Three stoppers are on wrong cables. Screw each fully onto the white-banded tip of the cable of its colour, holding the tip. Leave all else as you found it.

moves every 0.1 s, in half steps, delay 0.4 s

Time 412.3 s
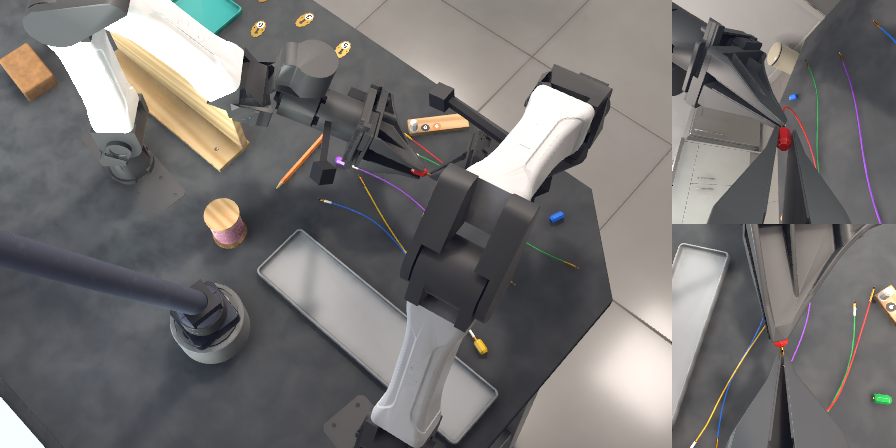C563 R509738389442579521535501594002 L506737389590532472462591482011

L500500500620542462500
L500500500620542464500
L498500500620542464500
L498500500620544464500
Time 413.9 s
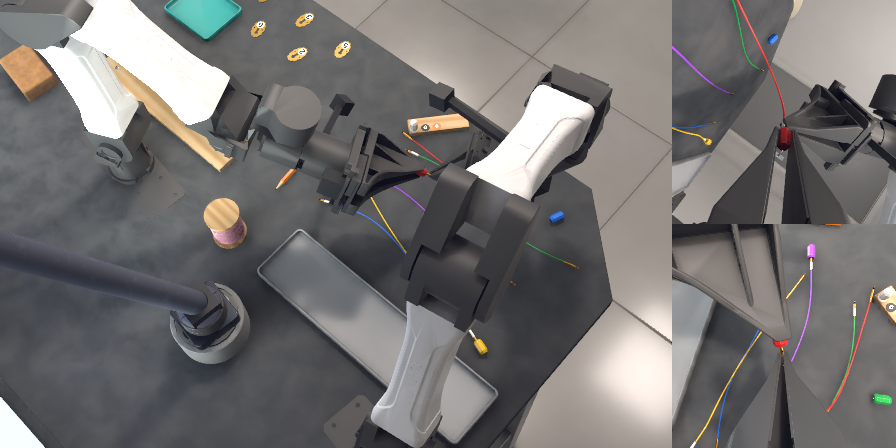C563 R509737389442579521535501594002 L506737390590532472535406505011

L500502498
L500502498502502500509
hold
hold
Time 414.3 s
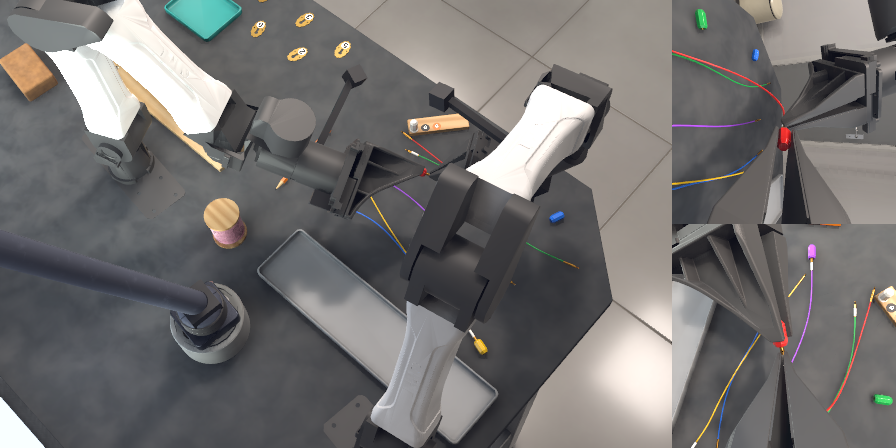C563 R509737389442579521535501594002 L506737390590533473518412456011

hold
L500502498498500500516
L500502498464488510500
L500500498423474522500
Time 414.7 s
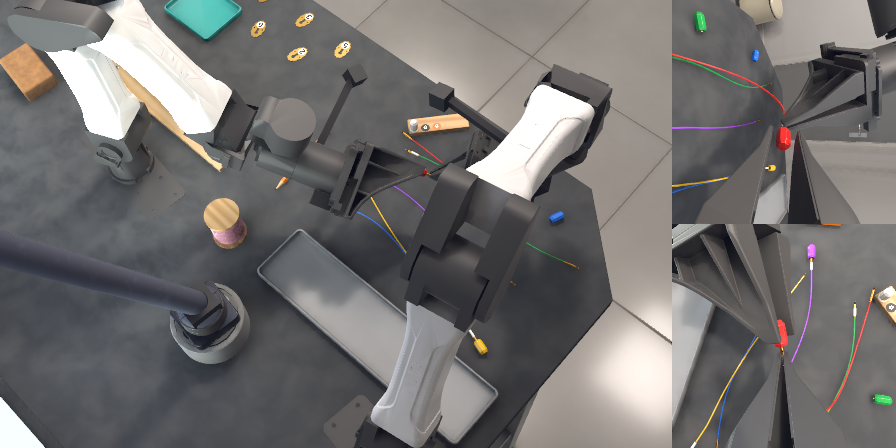C563 R509737389442579521535501594002 L506737390590533473518412456020

L500498498393462531500
L500500496384458536500
L498500496380456538500
L498500496382458538500
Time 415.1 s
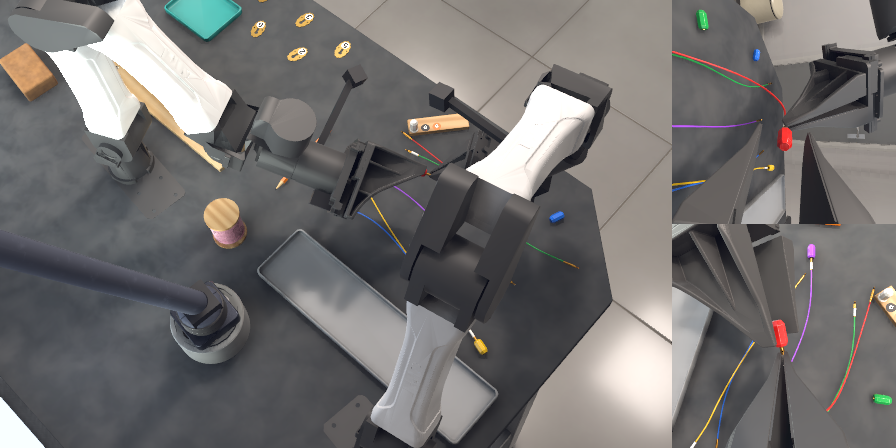C563 R509737389442579521535501594002 L506737390590532472526406477036

L498500498382458536500
L498498496382458536500
L500498496380456536500
L500496496380456536500
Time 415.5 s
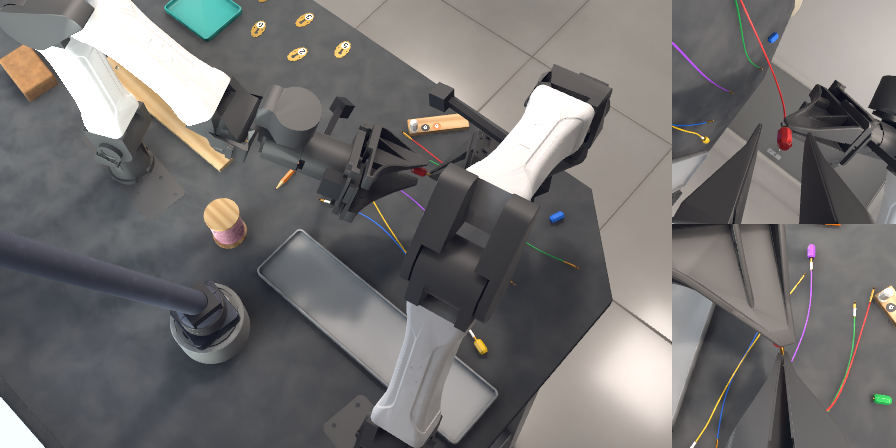C563 R509737389442579521535501594002 L506737389590532472542422546036

L500496498380458536500
L500496500380458536500
L500498500380458536500
L500498500380458536500
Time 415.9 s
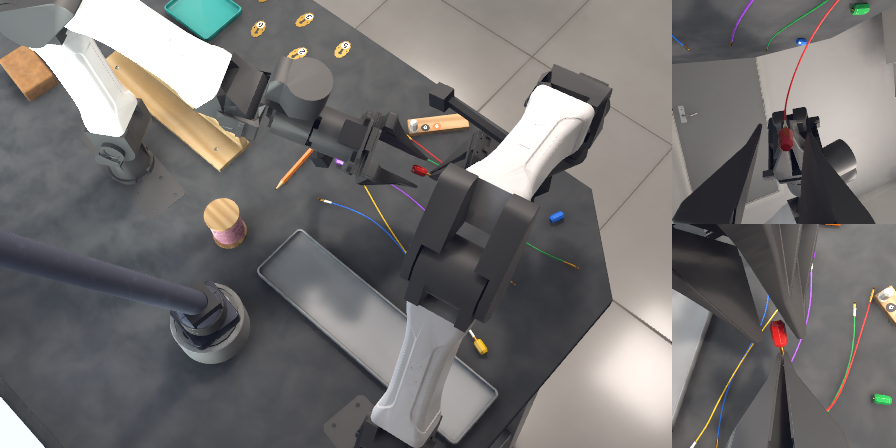C563 R509737389442579521535501594002 L506737389591532473532489594036

L502498500380458536500
L502496500380458536500
L502496502380458536500
L502496502382458534473
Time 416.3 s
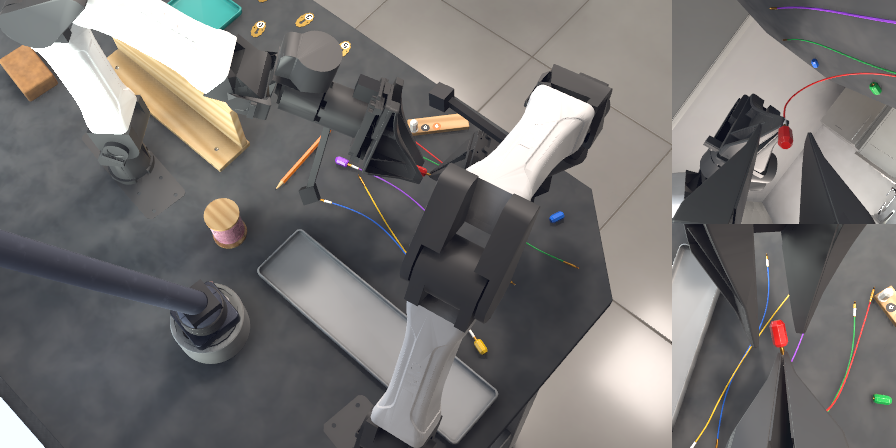C563 R509737389442579521535501594002 L506737389591533473500565576036

L502498502415470524500
L500498502457484512500
hold
L500498500500500498500
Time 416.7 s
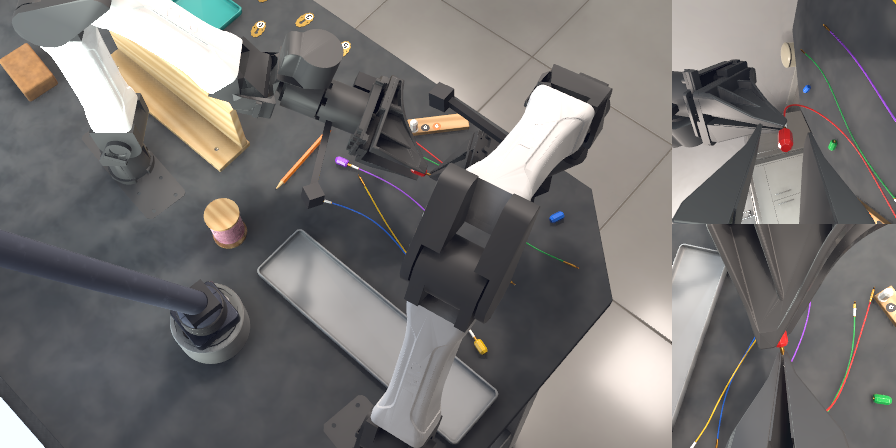C563 R509737389442579521535501594002 L506736389590533472467594506036

L502498500535512488497
L502498498577528476497
L500498496606540467497
L500498498616542464500
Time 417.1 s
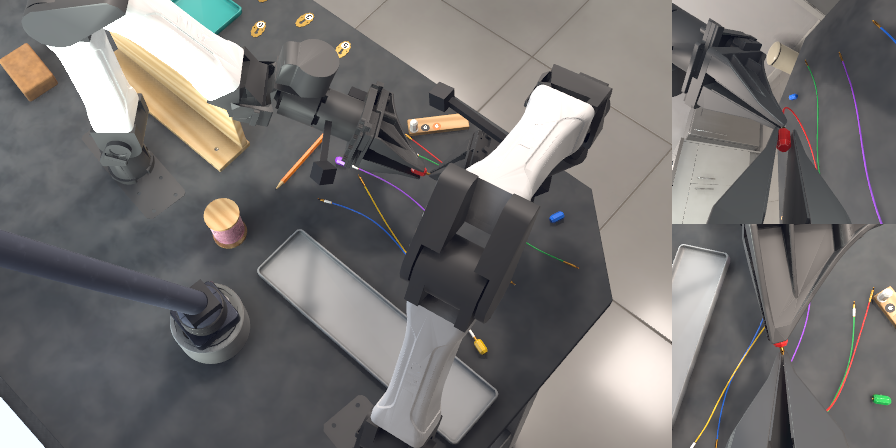C563 R509737389442579521535501594002 L506737389590533472460588476011

L500498500618542462500
L500500500620544462500
L500500500620544464500
L500500500620544464500
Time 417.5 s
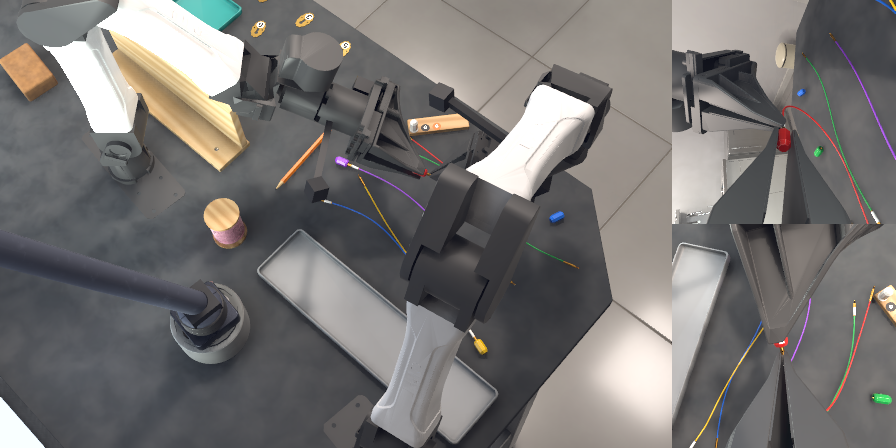C563 R509738389442579521535501594002 L506737389590533472475593528011

L498500502620544464500
L498500502618544464500
L498500500618542464500
L498500500620544464500
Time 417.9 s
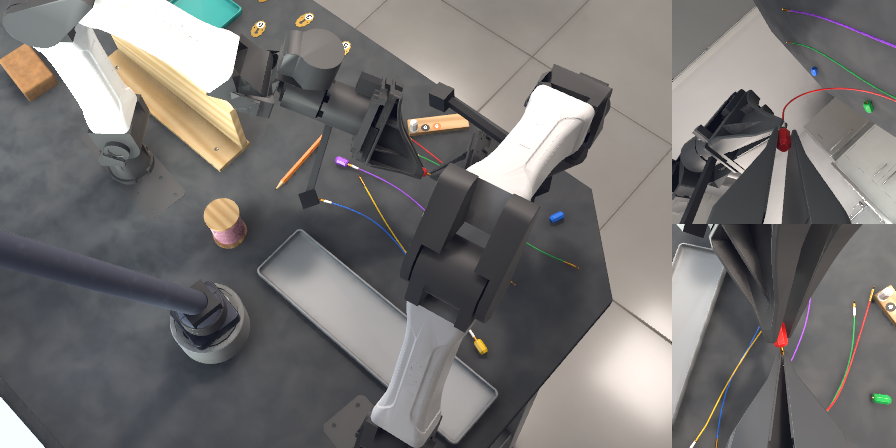C563 R509738389442579521535501594002 L506737389590533472510546588011

L500500502620544464500
L500500502620544464500
L500500502620544464500
L500500502620544464500
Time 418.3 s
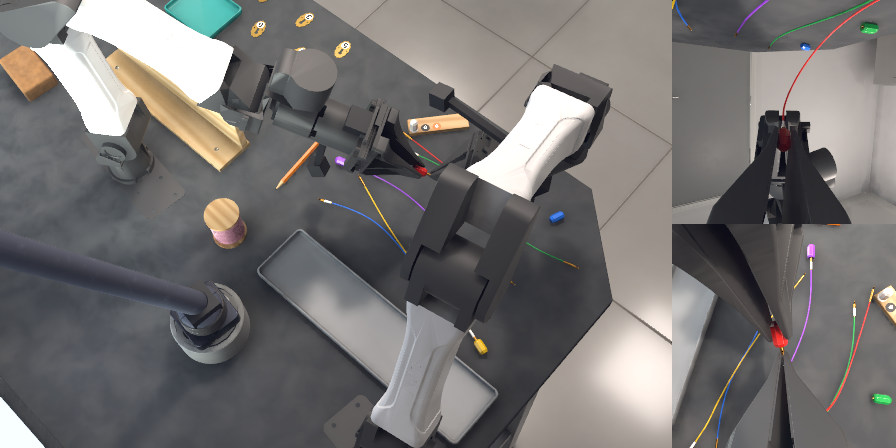C563 R509738389442579521535501594002 L506737389590533473538468587011

L502500502620544464500
L502500502616542464500
L500500500585532474500
L500500498545518486500
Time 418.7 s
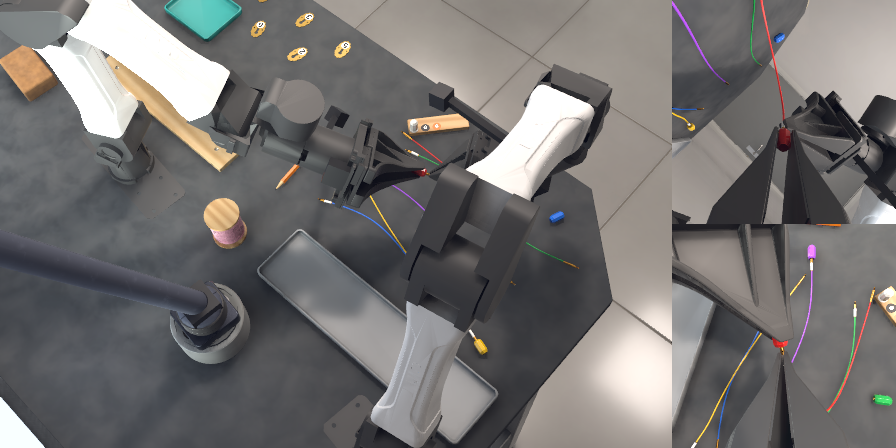C563 R509737389442579521535501594002 L506737390590533472538409515011

hold
hold
L500500498500500500508
hold
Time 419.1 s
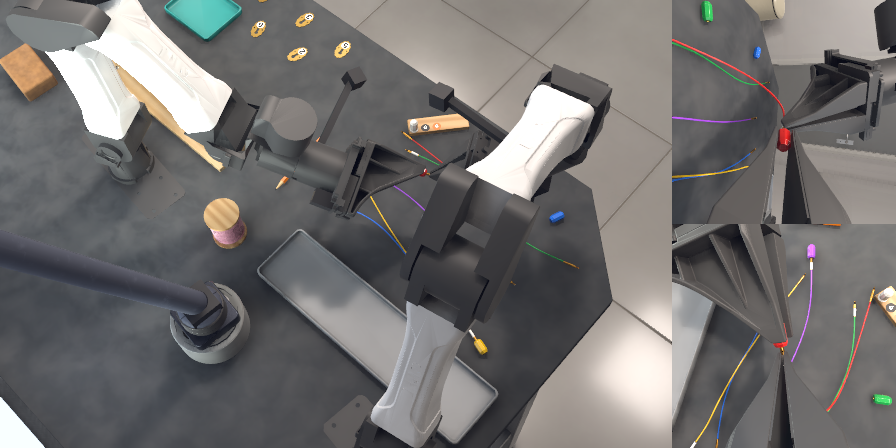C563 R509737389442579521535501594002 L506737390590533472519411458011

L500502500498500500517
L500502500464488510500
L498502498423472524500
L500500498392462533500
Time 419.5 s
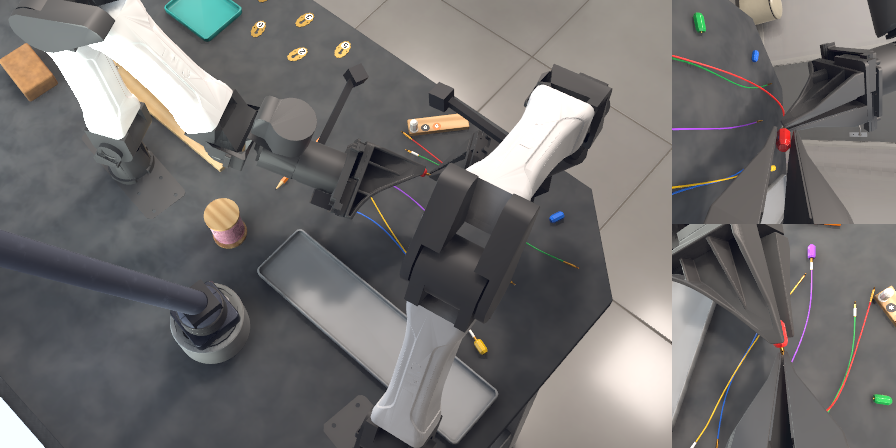C563 R509737389442579521535501594002 L506737390590533473518412455019

L500500496382458536500
L498500496380456536500
L498500496380456536500
L498498496382458536500
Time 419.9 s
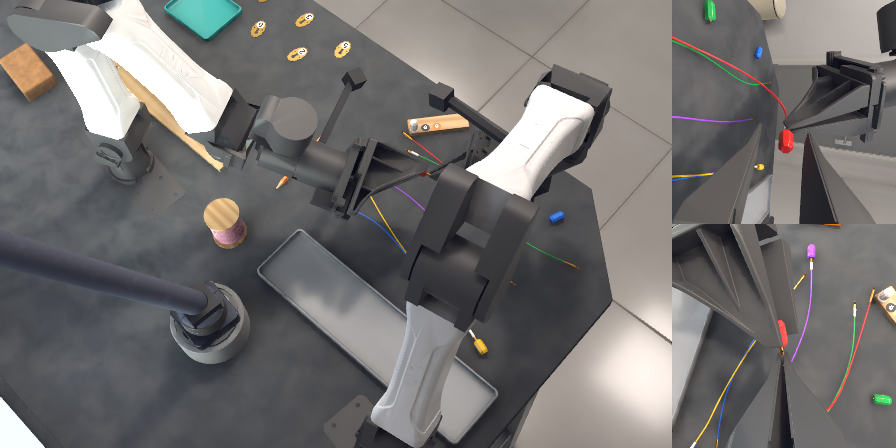C563 R509737389442579521535501594002 L506737390590533472530406486036

L500498496380458536500
L500498498380458536500
L498498498380458536500
L498496498380458536500
